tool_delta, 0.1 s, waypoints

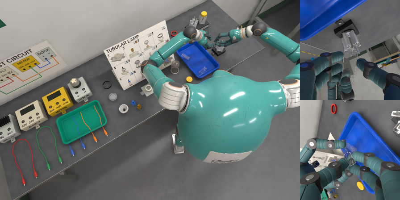R 383 901 769, -69 68 25, 66 73 -17, 2, tips 0 -10 145, 12 12 147, -12 5 145. L 349 918 784, 69 67 27, -6 -33 94, 21, tips 0 19 145, 12 -18 146, -12 -20 146. Base. Camera 1074, -4 92 39, 100 5 0

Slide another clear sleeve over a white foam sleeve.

R500500500500500500499t500505498i500493498m500499499 L499500499500500500501t500501500i500500500m500499500 B500500500
